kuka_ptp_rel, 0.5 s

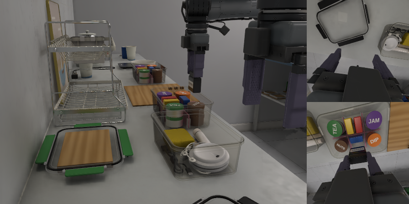R joints -4 -8 -8 97 -65 -99 73, 353 -85 156, 0 0 -100, -1 -100 0, 49. L joints 3 3 20 98 8 -102 -29, 419 409 197, 0 0 -100, 0 -100 0, 94. Torso joints 758. Base. Camera 674 758 324, -20 -93 -29, -98 21 0

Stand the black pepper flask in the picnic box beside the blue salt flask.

R: PTP_REL {A1 5.78, A2 12.90, A3 -14.89, A4 -9.87, A5 7.26, A6 15.40, A7 8.22}
R: GRIP(43.5)
